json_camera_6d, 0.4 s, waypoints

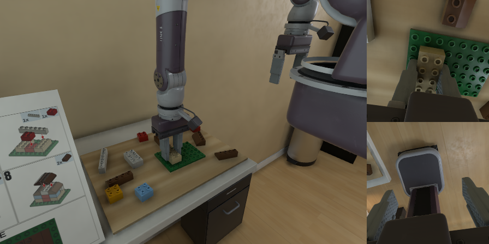R 321 -141 616, -1 89 45, 86 -22 45, 94. L -36 91 579, -1 89 45, 82 -25 51, 31. Base. Camera 379, 1 -89 -45
{"right": {"position": [0.321, -0.141, 0.616], "rotation": [-0.505, -0.395, 0.767, 0.863, -0.221, 0.455], "gripper": 0.094}, "left": {"position": [-0.036, 0.091, 0.579], "rotation": [-0.566, -0.380, 0.731, 0.824, -0.247, 0.510], "gripper": 0.031}, "base": [0.000, 0.000, 0.000]}

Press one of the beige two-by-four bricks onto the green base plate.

{"right": {"position": [0.319, -0.141, 0.617], "rotation": [-0.505, -0.393, 0.768, 0.863, -0.221, 0.454], "gripper": 0.094}, "left": {"position": [-0.034, 0.099, 0.583], "rotation": [-0.566, -0.375, 0.734, 0.824, -0.249, 0.508], "gripper": 0.013}, "base": [0.000, 0.000, 0.000]}
